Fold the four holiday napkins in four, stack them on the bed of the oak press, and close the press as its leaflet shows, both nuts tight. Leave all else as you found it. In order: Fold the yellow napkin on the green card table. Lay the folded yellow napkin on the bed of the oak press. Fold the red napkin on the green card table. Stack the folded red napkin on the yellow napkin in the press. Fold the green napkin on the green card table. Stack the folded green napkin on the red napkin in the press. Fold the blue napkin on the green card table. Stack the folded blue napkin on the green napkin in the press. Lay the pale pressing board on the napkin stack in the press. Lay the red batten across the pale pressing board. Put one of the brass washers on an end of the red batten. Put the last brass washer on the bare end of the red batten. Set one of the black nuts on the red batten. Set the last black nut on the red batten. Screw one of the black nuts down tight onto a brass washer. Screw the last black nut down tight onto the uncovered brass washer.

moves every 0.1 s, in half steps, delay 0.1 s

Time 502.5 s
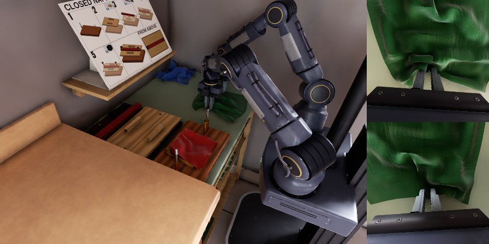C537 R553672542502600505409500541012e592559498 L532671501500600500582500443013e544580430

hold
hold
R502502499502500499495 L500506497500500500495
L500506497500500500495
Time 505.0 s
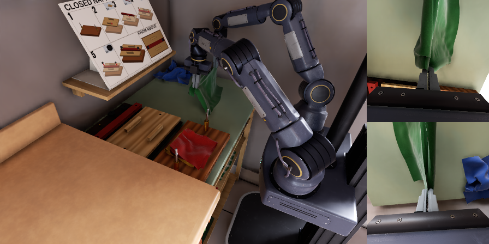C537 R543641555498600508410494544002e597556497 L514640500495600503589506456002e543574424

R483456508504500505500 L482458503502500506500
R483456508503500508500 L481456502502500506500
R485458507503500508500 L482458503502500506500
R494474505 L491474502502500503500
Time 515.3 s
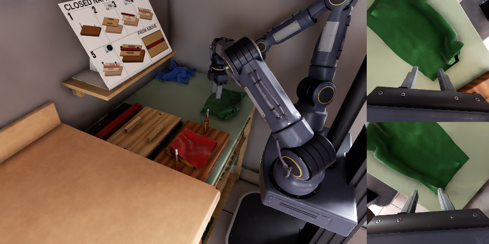C537 R579655522484598509476488596045e639544490 L538652500500600500524501403045e544573423

R500498497500500500500
R500498497
hold
R499498498500498500500
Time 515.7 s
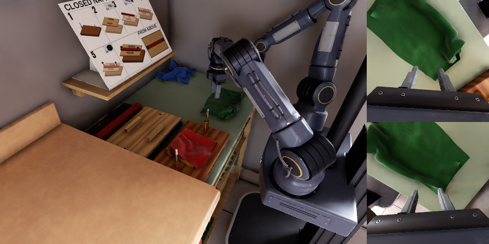C537 R578655522484598508477488597045e639544489 L538652500500600500523500403045e544574424

R492498506502486499500 L496498495500498500500
R485496514504474495500 L493500491500496500500
R483496518504466492500 L490502487
R481496517505464494497e455498497 L490502487500496500500
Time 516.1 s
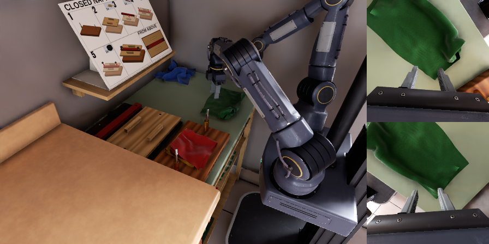C537 R576654525486599507464488593045e636544489 L537652499500600500525500403045e543574424

R482498519505464494500e456500499 L490502487500496500500
R482496519505466494500 L490502487500496500500
R482496519502466493500 L490502487500496500500
R481496517504466495500 L490500487500496500500
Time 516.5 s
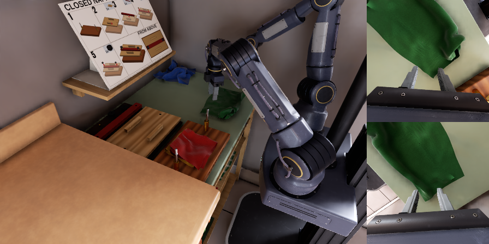C537 R572654529489599507441488580042e627544489 L535653497500600500527500404045e542574422

R481498517505466494500 L490502487500496500500
R482496519505466494500 L490502487500496500497
R482496519505466494500 L490502487500496500500
R482496519505466494497 L490502487
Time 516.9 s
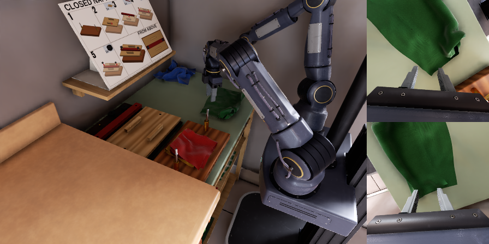C537 R568654534492599507422489562042e621546491 L532654495500600500530500405045e541573420

R482496519504466492500 L490502487502496499500
R480498520502466493497 L491502489
R481504517502464496500 L493506491501496502500
R481510517502462496500 L494510492
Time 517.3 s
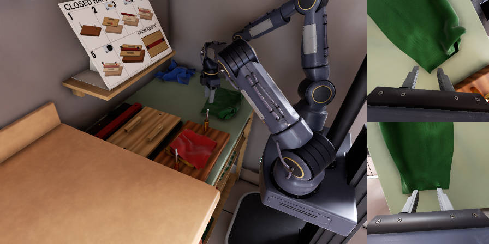C537 R564654538495600508409493540039e616548494 L530655493501600501532500405042e540573418

R481514517500462497500 L495512491500496500500
R481516517499462496500 L494512492
R481514517499460496500 L495512494500498500500
R481514517500460497500 L495512494500498500500
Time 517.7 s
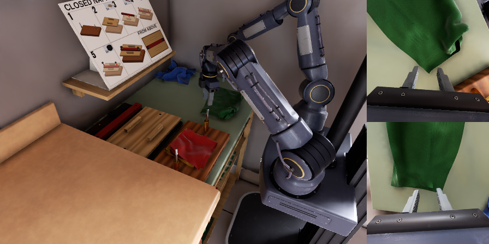C537 R559657542497600506401496513039e611551498 L529658492500600501535500406042e539573418

R481514517500460497500 L495514491
R481514517502462496500 L495514491500496500500
R481514517502462496500 L494512492
R482512516500464497500e475520517 L495510494
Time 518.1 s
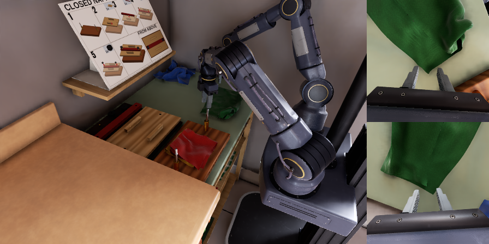C537 R555661546498600506401499484039e606555503 L528661491500600500537500407042e538574418

R490508510499476498500 L498506494
hold
L500498497500498500500
hold
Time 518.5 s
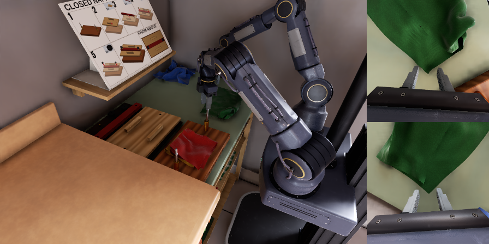C537 R553662548498600505405500470039e603557505 L527662490500600500537500407042e537574418

hold
R496524498502508499500 L503528498500498500497
R493548498502514499500 L506552498500494500497
R496546498502512499500 L503550498
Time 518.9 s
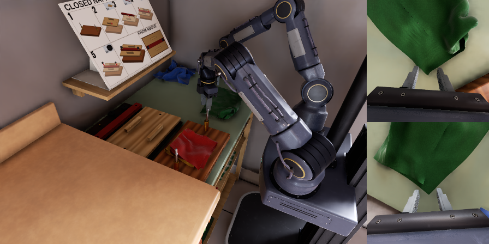C537 R553666548499600505404500473039e602558505 L528666490500600500539500408042e537575418

R502524499 L500524497501498502500
R503510498 L500510497
R500508497 L502508499
R499506498 L502506499
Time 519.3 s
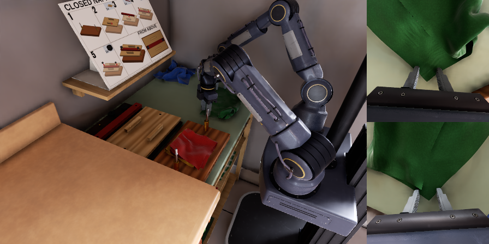C537 R553671548499600506403501477039e598561506 L528671490500600500540500408039e536577420

L500502497
hold
hold
R500500497500500500495 L500502497500500500494
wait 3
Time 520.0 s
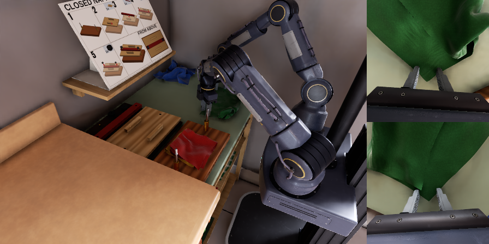C537 R552672549499600505403500477039e598561507 L528672490500600500540500408039e536578420

hold
hold
R500500497500500500494 L500502497500500500495
hold
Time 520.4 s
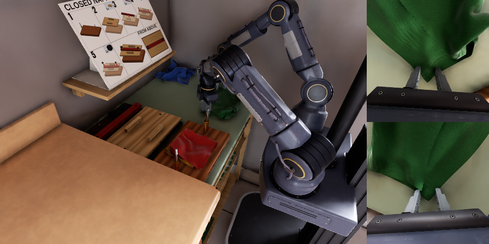C537 R552672548499600505403500477028e598561507 L528672490500600500540500408029e536578420

hold
hold
R502500499500500500494 L500502497500500500493
hold
hold
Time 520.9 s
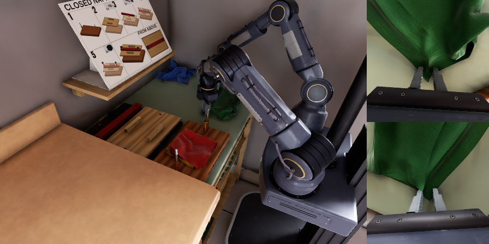C537 R552672548499600505403500477022e598561507 L528672490500600500540500408022e536578420

hold
R503500498502500499494 L502502496500500500495
hold
hold
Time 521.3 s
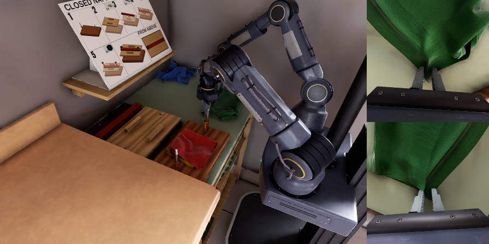C537 R552672548499600505403500477016e598561507 L528672490500600500540500408017e536578420

hold
R502500499500498500494 L500502497500500500494
hold
R502500499500500500500
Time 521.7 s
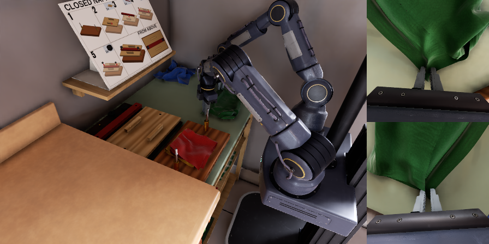C537 R552672548499600505403500476011e598561507 L528672490500600501540501408011e536578420

hold
R502500499500500500497 L500502497500500500496
R502500499500500500497
hold
hold
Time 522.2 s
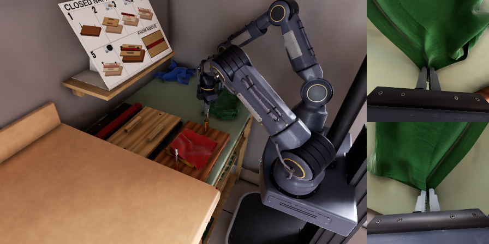C537 R552672548499600505403500477006e598561507 L528672490500600501540501408005e536578420

R502500499502500499495 L502502496498500501495
hold
hold
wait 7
R500486497
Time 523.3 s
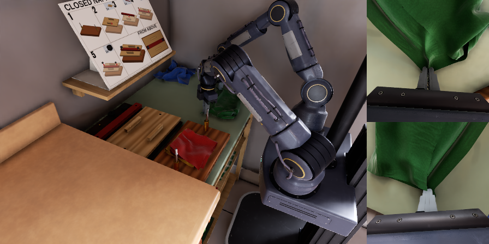C537 R552672548499600505403500477000e598561507 L528672490499600500540500408002e537578421

R500474497500500500514
R498472497
R495478494500500500528
R494484492
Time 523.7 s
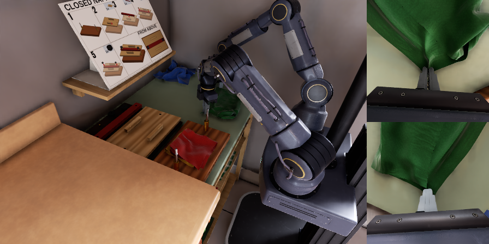C537 R552668548499600505403500477001e599560506 L528672490499600500540500408002e537578421

R495486494500500500526
R495484494
R495484494
R496490495
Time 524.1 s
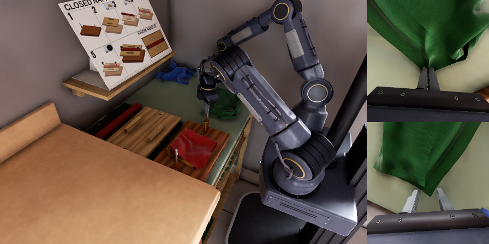C537 R551665547499600505403500477042e600559505 L528672490499600500540500408002e537578421

hold
hold
hold
R502520499498488501495
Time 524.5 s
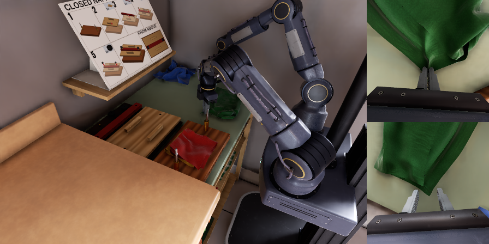C537 R550664547499600505403500477042e600559505 L528672490499600500540500408002e537578421

R503538500497476500500
R503536500497482500500
R500520500
R500512497
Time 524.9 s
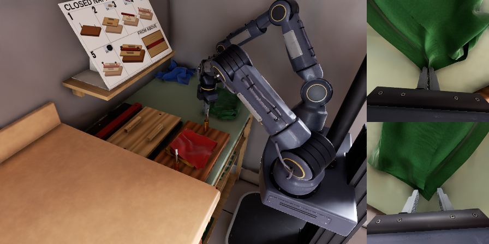C537 R550670547499600503406500466038e599561508 L528672490499600500540500408002e537578420

R500510497
hold
hold
R502502499500500500494
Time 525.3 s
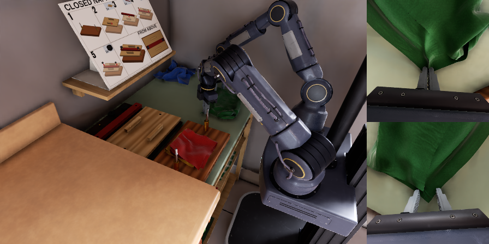C537 R550672547499600503406500466037e598562508 L528672490499600500540500408002e537578421

hold
hold
hold
R500502497500500500494
hold
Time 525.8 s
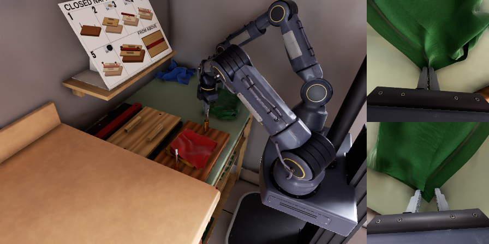C537 R550672547499600503406500466026e598562508 L528672490499600500540500408002e537578421

hold
hold
R502502499500500500495
hold
hold
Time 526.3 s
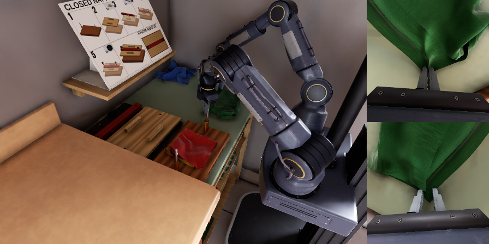C537 R550672547499600503406500466021e598562508 L528672490499600500540500408002e537578421

hold
R502502499501500502494
hold
hold
hold
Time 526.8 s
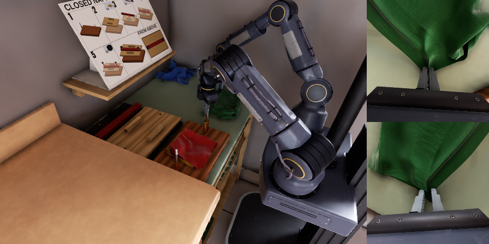C537 R550672547498600503406499466015e598562509 L528672490499600500540500408002e537578421

R503502498502500499495
hold
hold
hold
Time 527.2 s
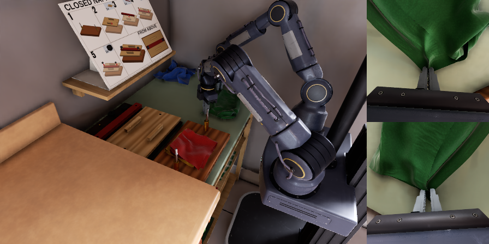C537 R550672547499600503406500466010e598562508 L528672490499600500540500408002e537578421

R502502499500500500497
hold
hold
hold
R502502499500502500495
